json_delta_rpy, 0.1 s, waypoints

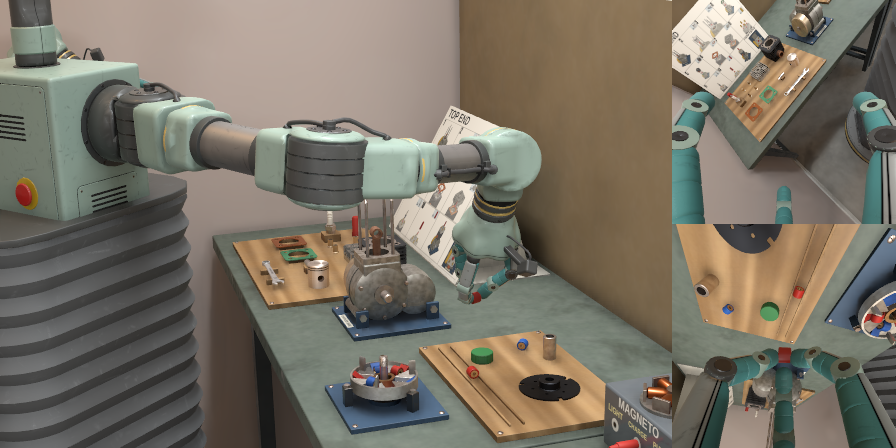R 286 -597 141, 24 34 -91, -62 78 13, 12, tips 0 -14 146, 13 8 146, -11 6 145. L 397 212 308, 30 -69 -66, -92 -40 0, 142, tips 0 82 147, 71 -41 147, -71 -41 147. Base. Camera -1007 -1310 669, 77 57 -28, 59 -81 -4

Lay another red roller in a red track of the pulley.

{"right": {"position": {"x": -106.6, "y": 64.8, "z": -5.1}, "rotation": {"roll": -5.2, "pitch": 4.8, "yaw": 27.4}, "grip": 0.07, "thumb": {"thumb_x": 0.0, "thumb_y": 1.7, "thumb_z": -1.6}, "index": {"index_x": -2.2, "index_y": -1.7, "index_z": -1.3}, "middle": {"middle_x": 0.2, "middle_y": -0.2, "middle_z": -0.1}}, "left": {"position": {"x": 0.7, "y": 0.4, "z": -0.3}, "rotation": {"roll": -0.1, "pitch": -0.1, "yaw": 0.0}}, "base": {"forward": 0.1, "left": 0.2, "turn_left": 0.1}}
